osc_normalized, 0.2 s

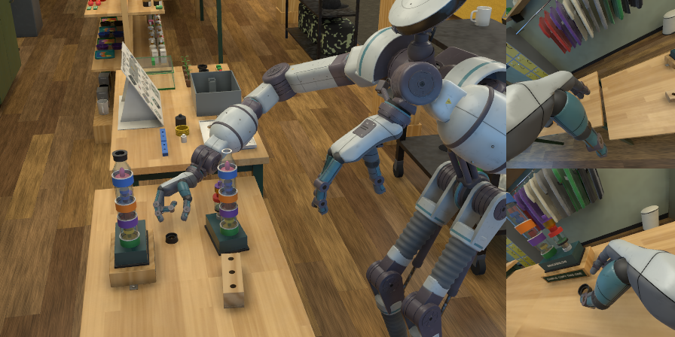R 795 -329 61, 31 78 -54, 93 -38 -1, 33, tips 22 21 154, 22 95 155, 8 54 93. L 662 458 503, 1 0 -100, -100 0 -1, 119, tips 22 14 152, 30 -130 154, 6 -130 154. Base. Camera 1311 1374 1123, -38 -81 -45, -90 43 -1

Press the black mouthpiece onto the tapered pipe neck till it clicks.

[0.000, 0.000, 0.000, 0.000, 0.000, 0.000, 0.43, 0.000, 0.000, 0.000, 0.000, 0.000, 0.000, 0.000, 0.000, 0.000, 0.000, 0.000, 0.000, 0.000, 0.000, 0.000, -1.00, 0.000, 0.000, 0.000, 0.000, 0.000, 0.000, 0.000, 0.000, 0.000, 0.000, 0.000, 0.000]
